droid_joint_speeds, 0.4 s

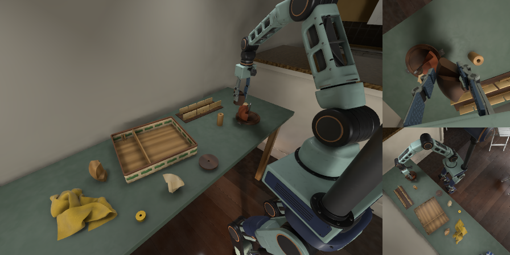R joints 10 36 -4 88 3 57 -16, 562 -127 190, 0 0 -100, -1 100 0, 53. Torso joints 368. Base. Camera -120 544 643, 72 -36 -60, -46 -89 -1

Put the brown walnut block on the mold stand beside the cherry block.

[0.56, 0.31, 0.17, -0.55, -0.11, 0.24, -1.22, 0.64, 0.000, 0.000, 0.000, 0.000]
